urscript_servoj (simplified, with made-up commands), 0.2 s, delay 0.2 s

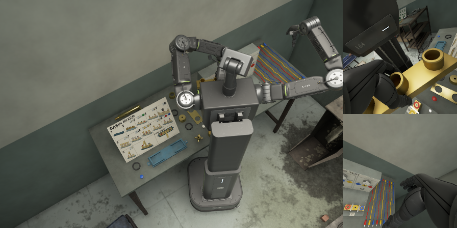R joints 33 117 -5 113 113 -71 19, 396 -419 578, -1 1 -100, 100 0 -1, 81, tips 13 -10 103, 18 89 104, 3 90 105, -11 90 102, -24 88 86. L joints 114 6 -117 103 146 -80 -103, 319 -6 344, 2 21 -98, 100 -2 2, 44, tips 12 -10 105, 18 -66 105, 4 -66 105, -10 -66 102, -23 -65 91. Torso joints 921. Base. Camera -706 230 1692, 52 4 -85, -6 -99 -8
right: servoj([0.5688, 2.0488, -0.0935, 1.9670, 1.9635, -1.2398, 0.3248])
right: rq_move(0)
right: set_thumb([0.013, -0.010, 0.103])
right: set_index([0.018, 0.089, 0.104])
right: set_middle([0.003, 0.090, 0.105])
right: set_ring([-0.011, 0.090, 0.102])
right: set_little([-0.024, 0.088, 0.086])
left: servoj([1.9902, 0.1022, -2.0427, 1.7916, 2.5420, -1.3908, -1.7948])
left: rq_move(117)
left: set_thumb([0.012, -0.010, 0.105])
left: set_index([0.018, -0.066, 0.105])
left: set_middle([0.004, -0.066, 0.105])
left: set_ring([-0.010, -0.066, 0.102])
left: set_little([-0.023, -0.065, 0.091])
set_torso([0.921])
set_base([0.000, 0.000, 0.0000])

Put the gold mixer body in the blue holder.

right: servoj([0.5860, 2.0452, -0.1095, 1.9662, 1.9618, -1.2425, 0.3180])
left: servoj([1.9979, 0.0979, -2.0349, 1.7913, 2.5492, -1.3945, -1.7874])
left: rq_move(165)
left: set_thumb([0.015, -0.059, 0.083])
left: set_index([0.017, -0.039, 0.097])
left: set_middle([0.005, -0.050, 0.100])
left: set_ring([-0.010, -0.059, 0.101])
left: set_little([-0.023, -0.060, 0.091])
set_base([-0.062, 0.071, 0.1400])
